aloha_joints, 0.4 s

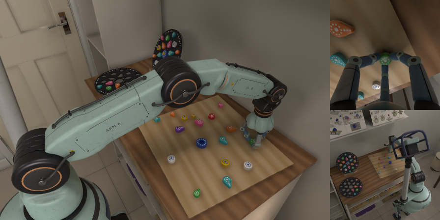R joints 10 57 51 2 63 61, 643 -115 30, 0 0 -100, 32 -95 0, 24, tips 0 -19 146, 18 11 146, -17 9 146. Torso joints 258. Base. Camera 67 -451 721, 37 66 -66, 85 -52 -5
[0.172, 0.993, 0.894, 0.033, 1.102, 1.058, 0.17, 0.000, -0.019, 0.146, 0.018, 0.011, 0.146, -0.017, 0.009, 0.146, 0.258, 0.000, 0.000, 0.000]

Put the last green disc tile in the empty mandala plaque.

[0.173, 0.977, 0.894, 0.033, 1.118, 1.059, 0.06, 0.000, 0.000, 0.136, -0.006, -0.003, 0.131, 0.008, -0.004, 0.130, 0.258, 0.000, 0.000, 0.000]
